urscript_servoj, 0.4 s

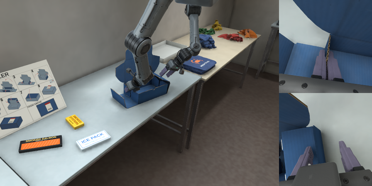R joints 17 39 -121 89 57 -46 103, 188 -212 96, 58 3 -82, -43 -84 -33, 62. L joints 25 17 -110 61 29 -28 -112, 354 39 50, 61 -31 -73, -45 -89 0, 6. Torso joints 763. Base. Camera -240 1241 818, 34 -79 -51, -91 -42 5
servoj([0.3007, 0.6819, -2.1096, 1.5613, 0.9901, -0.8001, 1.8062]) # right
rq_move(86) # right
servoj([0.4315, 0.3002, -1.9214, 1.0588, 0.5081, -0.4836, -1.9464]) # left
rq_move(238) # left
set_torso([0.763])
set_base([0.000, 0.000, 0.0000])

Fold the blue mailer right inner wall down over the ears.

servoj([0.3311, 0.5727, -2.0644, 1.5308, 0.9193, -0.9008, 1.8018]) # right
servoj([0.4145, 0.2825, -1.9341, 1.0166, 0.5555, -0.4553, -1.9478]) # left
rq_move(255) # left
set_torso([0.762])
set_base([0.000, 0.000, -0.0001])
